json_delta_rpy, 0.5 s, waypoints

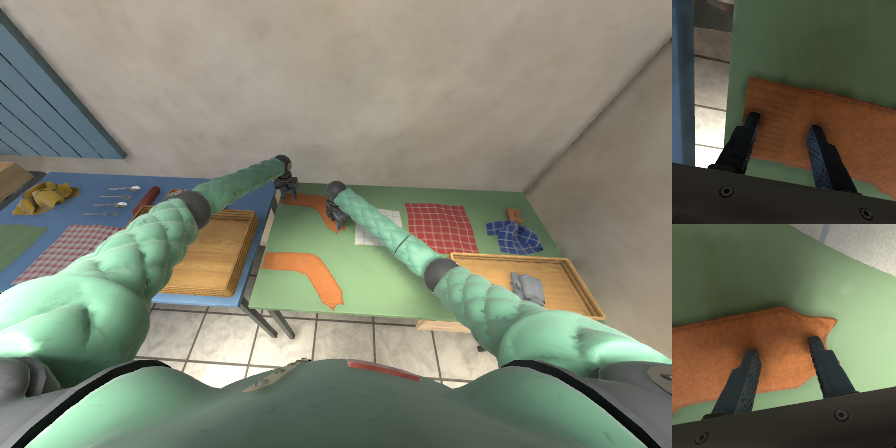R 802 -1 815, 0 0 -100, -88 -48 0, 47. L 974 246 815, 0 0 -100, -8 -100 1, 47. Base. Head 0 52. Camera 143 2 1667, 61 0 -79, 0 -100 0

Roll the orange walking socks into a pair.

{"right": {"position": {"x": -0.4, "y": -0.2, "z": -3.2}, "rotation": {"roll": 0.0, "pitch": 0.1, "yaw": -0.2}, "grip": 0.40}, "left": {"position": {"x": -0.3, "y": -0.3, "z": -3.3}, "grip": 0.40}, "base": {"forward": 0.0, "left": 0.1, "turn_left": 0.0}}
